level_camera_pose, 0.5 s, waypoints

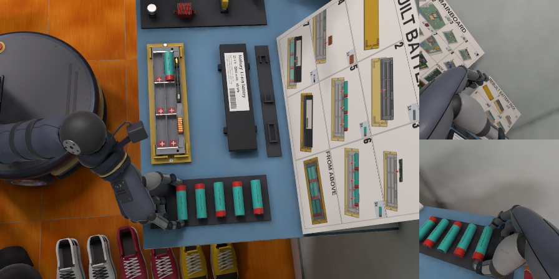R -8 791 110, 68 73 5, 8 0 -100, 39, tips 16 10 125, 15 84 125, 6 44 67, -10 40 59, -21 39 54. L -55 460 601, 48 -7 -87, -87 -3 -48, 96, tips 15 12 123, 21 -106 124, 4 -106 125, -13 -107 122, -28 -104 102. Base. Camera 808, 6 96 28, 100 -7 0
R498698277568573505508500400039t500500500i500500500m500500500r500500500l500500500 L486615400548493413413497452096t500500500i500500500m500500500r500500500l500500500 B500500500

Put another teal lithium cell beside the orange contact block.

R498691279566575507517494402025t499516498i501485499m500500497r500502497l500501498
